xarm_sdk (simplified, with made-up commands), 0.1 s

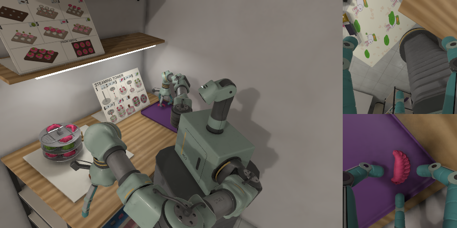R -168 -812 843, -1 -1 -100, -74 -67 1, 61, tips 0 -37 140, 34 20 141, -34 19 140. L 449 49 1105, 0 0 -100, 0 -100 0, 142, tips 0 82 147, 71 -41 147, -71 -41 147. Base. Camera 522 495 1721, -43 -72 -55, -89 43 13
right.set_servo_cartesian([-168.0, -812.1, 842.7, 179.2, -0.2, -47.7])
right.set_gripper_position(365)
right.move_thumb(0.0, -37.3, 139.5)
right.move_index(33.8, 19.8, 140.7)
right.move_middle(-33.9, 19.5, 140.5)
left.set_servo_cartesian([449.4, 49.0, 1105.3, -180.0, 0.2, 0.0])
left.set_gripper_position(850)
left.move_thumb(0.0, 82.0, 146.6)
left.move_index(71.1, -41.0, 146.5)
left.move_middle(-71.1, -41.0, 146.5)
base.move(0.0, 0.0, 0.0)

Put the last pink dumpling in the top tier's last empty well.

right.set_servo_cartesian([-167.7, -803.4, 835.0, 179.7, 0.2, -47.8])
right.set_gripper_position(389)
right.move_thumb(0.0, -40.3, 142.5)
right.move_index(34.5, 20.3, 141.8)
right.move_middle(-34.6, 20.1, 141.5)
left.set_servo_cartesian([449.3, 49.4, 1105.3, -180.0, 0.2, 0.0])
